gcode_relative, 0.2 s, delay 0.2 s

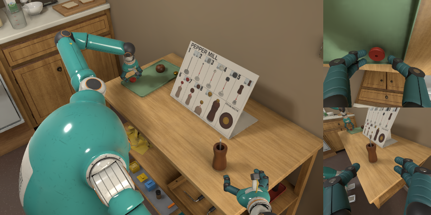R 470 -319 158, 25 89 -37, 96 -27 0, 80, tips 0 -49 146, 12 48 147, -12 48 147. L 328 593 28, 3 35 -94, -98 -19 -10, 48, tips 0 33 145, 12 -32 146, -12 -32 146. Base. Camera 92 -820 960, 21 74 -64, 94 -33 -8

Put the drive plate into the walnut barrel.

T1 G91 G1 X0.0 Y0.0 Z0.0 A0.0 B0.0 C0.0 S79.9
T2 G91 G1 X0.0 Y0.0 Z0.0 A0.0 B0.0 C0.0 S36.0
T2 M100 (thumb) 0.0 -4.1 0.0
T2 M100 (index) 0.0 4.2 0.0
T2 M100 (middle) 0.0 4.2 0.0
